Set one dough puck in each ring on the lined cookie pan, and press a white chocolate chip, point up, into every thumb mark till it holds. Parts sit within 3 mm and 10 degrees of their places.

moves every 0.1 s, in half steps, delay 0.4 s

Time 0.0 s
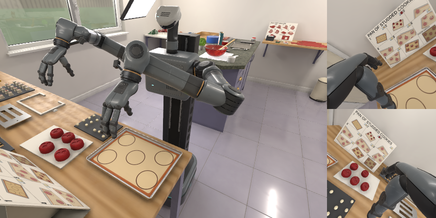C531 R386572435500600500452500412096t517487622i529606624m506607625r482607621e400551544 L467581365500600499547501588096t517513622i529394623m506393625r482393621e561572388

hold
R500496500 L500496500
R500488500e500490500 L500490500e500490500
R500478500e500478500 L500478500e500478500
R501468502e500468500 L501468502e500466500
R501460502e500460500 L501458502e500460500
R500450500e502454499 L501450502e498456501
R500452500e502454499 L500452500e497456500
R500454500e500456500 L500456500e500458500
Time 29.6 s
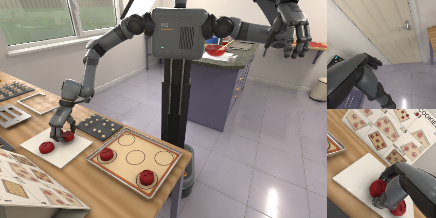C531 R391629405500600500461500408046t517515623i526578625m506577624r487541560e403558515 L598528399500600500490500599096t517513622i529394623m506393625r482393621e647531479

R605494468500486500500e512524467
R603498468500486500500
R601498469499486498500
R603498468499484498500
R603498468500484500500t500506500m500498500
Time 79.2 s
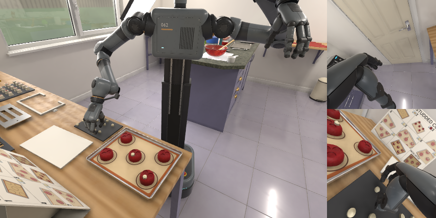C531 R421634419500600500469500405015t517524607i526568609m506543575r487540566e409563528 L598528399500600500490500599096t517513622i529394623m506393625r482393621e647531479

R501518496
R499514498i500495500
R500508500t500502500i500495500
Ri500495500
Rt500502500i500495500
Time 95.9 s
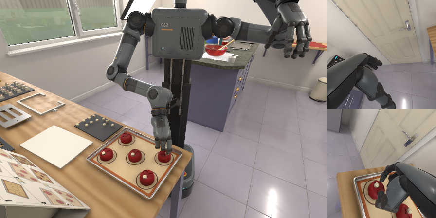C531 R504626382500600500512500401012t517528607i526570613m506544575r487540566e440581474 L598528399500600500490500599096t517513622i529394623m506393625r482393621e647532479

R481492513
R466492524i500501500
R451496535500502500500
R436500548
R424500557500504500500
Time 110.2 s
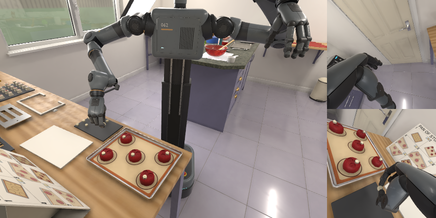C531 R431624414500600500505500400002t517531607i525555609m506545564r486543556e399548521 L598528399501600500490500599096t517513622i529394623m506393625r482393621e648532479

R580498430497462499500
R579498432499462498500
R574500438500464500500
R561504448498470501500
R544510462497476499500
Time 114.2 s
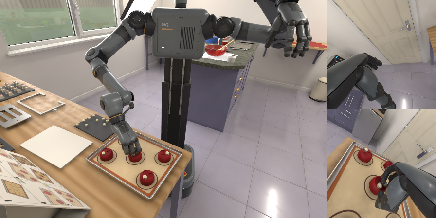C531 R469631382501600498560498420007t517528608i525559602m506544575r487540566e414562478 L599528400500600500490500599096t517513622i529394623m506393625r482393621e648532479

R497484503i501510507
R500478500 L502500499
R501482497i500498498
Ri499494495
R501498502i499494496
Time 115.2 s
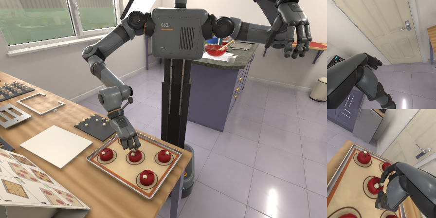C531 R468626383500600500560500420011t517528608i526566610m506544575r487540566e411559479 L598528399500600500490500599096t517513622i529394623m506393625r482393621e647532479

R447496538500510500500
R428498551500514500500
R415500562500518500500
R410502565500520500500 L498500501
R412502565500522500500
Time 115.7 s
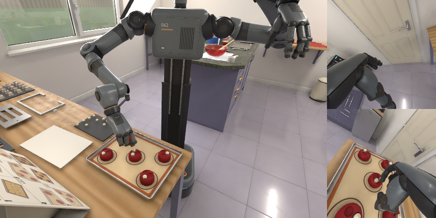C531 R462625388500600500558500418015t517525607i526568609m506544575r487540566e408557483 L598528399500600500490500599096t517513622i529394623m506393625r482393621e647532479

R411500563502524499500
R411500563502526499500 L502500499
R412500565500528500500
R410502565500532500500
R410504565500534500500
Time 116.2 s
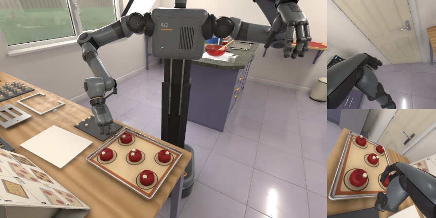C531 R439624404500600499542499409015t517525607i526568609m506544575r487540566e398547502 L598528399500600500490500599096t517513622i529394623m506393625r482393621e647531479

R411506563503536501500
R416514559503538501500
R427524553500538500500 L500500500
R448536540500532500500
R466540524501524502500
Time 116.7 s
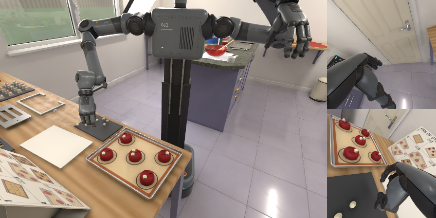C531 R415625422500600500515499401015t517525607i526568609m506544575r487540566e395533520 L598528399500600500490500599096t517513622i529394623m506393625r482393621e647532479

R484532509501514502500
R496522501
hold
hold
R501500502
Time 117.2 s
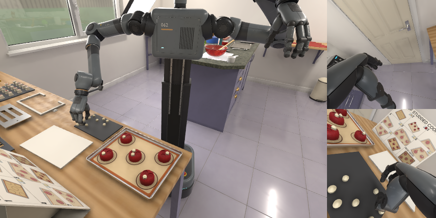C531 R400632432500600500487500401015t517525607i526568609m506544575r487540566e399539534 L598528400500600500490500599096t517513622i529394623m506393625r482393621e647532479

R501500502
hold
hold
R501508496t500505500i499495500
R500518494
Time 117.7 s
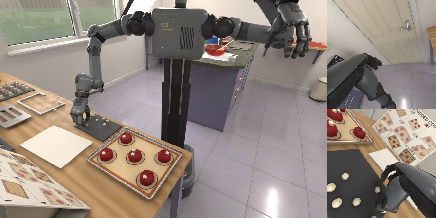C531 R400634432500600500486500401015t517525607i526568609m506544575r487540566e400542535 L598528399500600500490500599096t517513622i529394623m506393625r482393621e647532479

R499520496i499495500
R500514500i499495500
R501508502t500501500i499495500
Rt500501500i499495500
R500500500t500502500i499495500
Rt500503500i499495500
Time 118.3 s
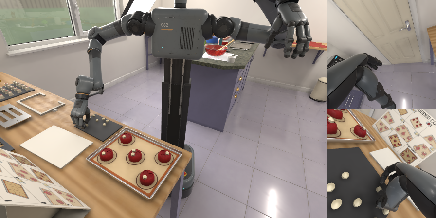C531 R400637431500600500486500401008t517529608i525563609m506544575r487540566e401545534 L598528399500600500490500599096t517513622i529394623m506393625r482393621e647532479

Rt500500499i500499499
Rt501502499i500498498m500500499r500500499
Rt501505498i500496497m500500497r500500497
Ri500495497
Rt501507497i500494497m500500497r500500497
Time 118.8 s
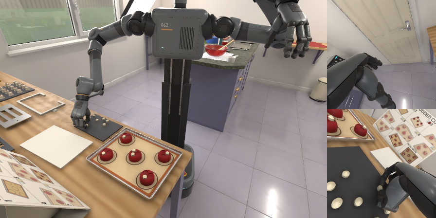C531 R400638432500600500486500401003t517531608i525556610m506544575r487540566e401546534 L598528399500600500490500599096t517513622i529394623m506393625r482393621e647532479

R500498500m500500497r500500497
R500490500t501506498m500500497r500500497
R500478500m500500497r500500497
R505462496500496500500m500500497r500500497
R515448487500494500500
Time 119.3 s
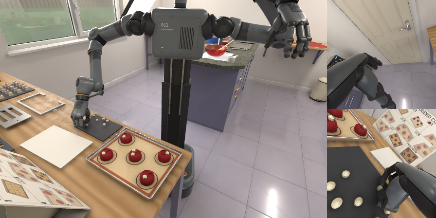C531 R400638432500600500486500401002t517532607i525556608m506544572r487540563e401546534 L598528399500600500490500599096t517513622i529394623m506393625r482393621e647532479

R537448467500492500500m500500497r500501498
R557456448500490500500
R569470435500488500500
R572484432500488500500t502506498m500501498r500501499
R576494431500488500500
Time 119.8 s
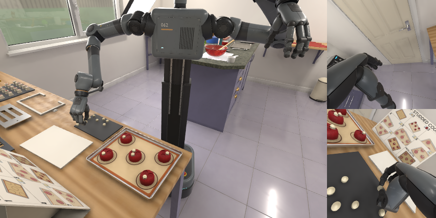C531 R401630430500600500488500401002t516532607i525556609m506544567r487540559e399539533 L598528399500600500490500599096t517513622i529394623m506393625r482393621e647532479

R576498431500488500500
R576498431499486498500
R576498431499486498500
R574500431500486500500
R576500431500484500500
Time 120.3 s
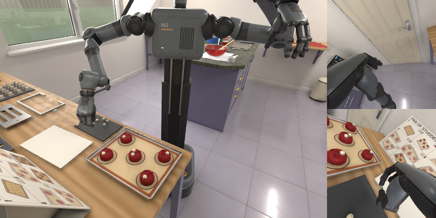C531 R419623414499600500498500400002t517532607i525556609m506545563r487542557e398545521 L598528399500600500490500599096t517513622i529394623m506393625r482393621e647532479

R574498431500482500500
R575498433498482501500e529522423
R577498433497482499500
R576500431498480501500
R574500431500478500500
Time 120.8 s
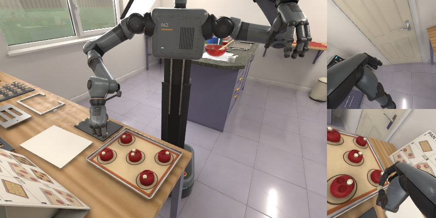C531 R439624395500600501511501401002t517532607i525556609m506545563r487542557e404559501 L598528399501600500490500599096t517513622i529394623m506393625r482393621e647532479

R574498431500476500500
R574498431497476499500
R575498433497474499500
R573500434500472500500
R570500437500472500500
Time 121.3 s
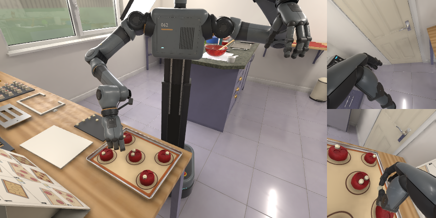C531 R460624376500600500530501404002t517532607i525556609m506545563r487542557e414564480 L598528399501600500490500599096t517513622i529394623m506393625r482393621e647532479

R557506450498476501500
R541512464498480501500
R519516481
R504514494
R498508501499500498500
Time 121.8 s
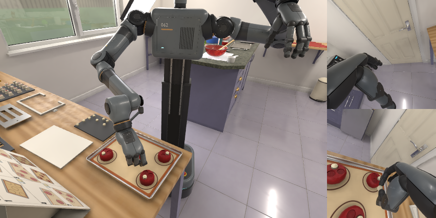C531 R479624358500600501552501415002t517532607i525556609m506545563r487542557e430561458 L598528399501600500490500599096t517513622i529394623m506393625r482393621e647531479

hold
R500500500
hold
R500502500
R501510502
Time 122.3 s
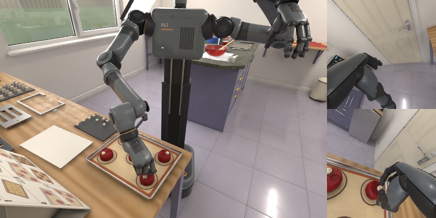C531 R485627353500600500560500420002t517532607i525556609m506545563r487542557e438560453 L598528399500600500490500599096t517513622i529394623m506393625r482393621e647532479

R501520504
R501522504
R501518502
R501512502
R501506502
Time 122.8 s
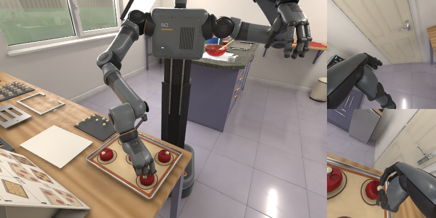C531 R485628353500600500560500420002t517532607i525556609m506545563r487542557e438560453 L598528399500600500490500599096t517513622i529394623m506393625r482393621e647532479

R499502503
hold
R498502501
hold
hold
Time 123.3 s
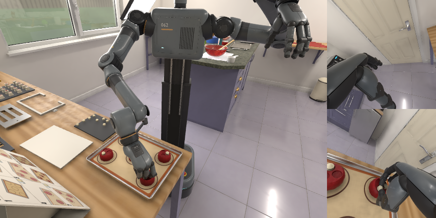C531 R485632354500600500560500420002t517532607i525556609m506545563r487542557e439562453 L598528399500600500490500599096t517513622i529394623m506393625r482393621e647532479

R500500500t501505498i499495498r500501500
Rt501502499i500498499r500501500
R500498500t500499500i500501500r500499500
R500496500t500498500r500499500
R498488501t500498500i500502500
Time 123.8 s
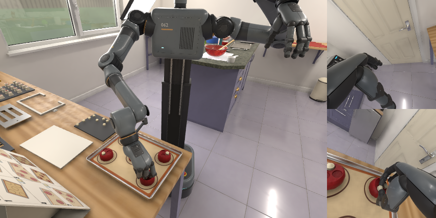C531 R485632354500600500560500420002t517532607i525556609m506545563r487542557e439562453 L598528399500600500490500599096t517513622i529394623m506393625r482393621e647532479

R497480503t500497500i500503500
R490480509t500495500i500507500m500499502r500500502
R484488516t500498500m500499505r500499505
R485498513m500500506r500499505
R492504507m500500506r500499506
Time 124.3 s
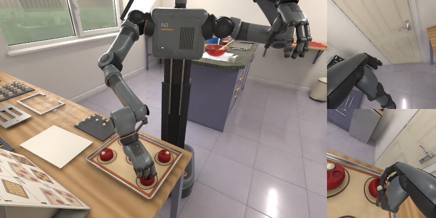C531 R485631354500600500560500420005t517530607i525558609m506545563r487542557e439562453 L598528399500600500490500599096t517513622i529394623m506393625r482393621e647532479

R496514501m500500506r500499505
R499522496m500499505r500500504
R499532496
R499540498
R496538499i500504504
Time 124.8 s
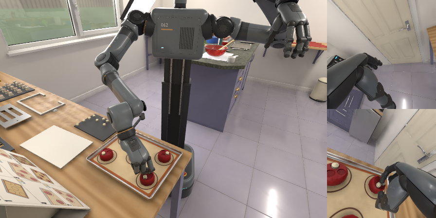C531 R482629357500600500560500420011t517527607i526565609m506544570r487541562e434562456 L598528399500600500490500599096t517513622i529394623m506393625r482393621e647532479

R492532502i500507506
R491520505503500503500
R490508508i501509508
R492498507i501509509
R494490506i501510509
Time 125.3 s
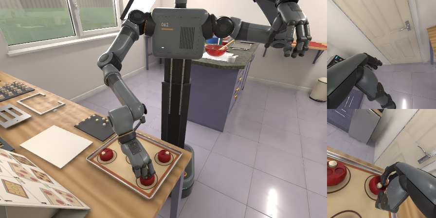C531 R483631355501600499560498420007t517527607i525559602m506543574r487541566e437562455 L598528400500600500490500599096t517513622i529394623m506393625r482393621e647532479

R497482505i501509507e485488501
R501476502i501507505
R502480499i500498498
Ri500494496
Ri500494496
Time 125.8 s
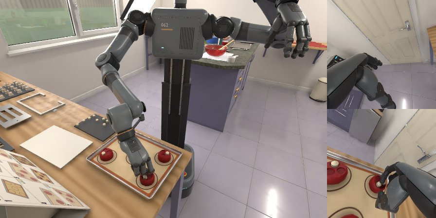C531 R482629356500600499560499420010t517527607i526565610m506543574r487541566e435562456 L598528400500600500490500599096t517513622i529394623m506393625r482393621e647532479

Rt501501500
R498500501t500497500i500502499
R490496503t500497500
R478492511
R461492523
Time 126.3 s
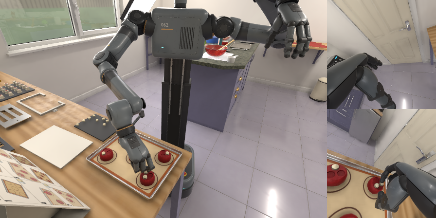C531 R482626357500600500560500420011t517527607i526566610m506543574r487541566e433560456 L598528399500600500490500599096t517513622i529394623m506393625r482393621e647531479

R444498535500502500500
R427500547500506500500
R416500557502506499500
R411500563502506499500
R416500565500508500500
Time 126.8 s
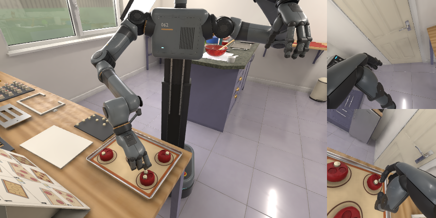C531 R478624359500600500560500420015t517525607i526568609m506543574r487541566e428560459 L598528399500600500490500599096t517513622i529394623m506393625r482393621e647531479

R421502568500510500500
R423500572500510500500
R424500576502510499500e451464575
R427502579502512499500e455458576
R429502580502516499500
